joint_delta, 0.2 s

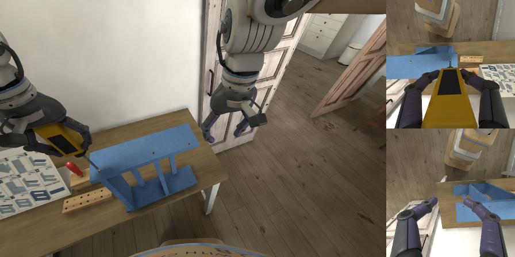R joints 122 8 -95 100 -84 31 79, 334 -90 512, 0 0 -100, -25 97 0, 52, tips 0 -35 146, 0 34 147. L joints 144 40 -125 125 -68 34 101, 312 279 505, 0 -2 -100, -35 94 -2, 34, tips 0 25 145, 0 -26 145. Torso joints 746. Base. Camera 91 -3 813, 66 -2 -75, -4 -100 0

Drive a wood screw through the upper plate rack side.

R501499499497500501498501i500500500 L489500494500504489495485t500463481i500552468 B500500500
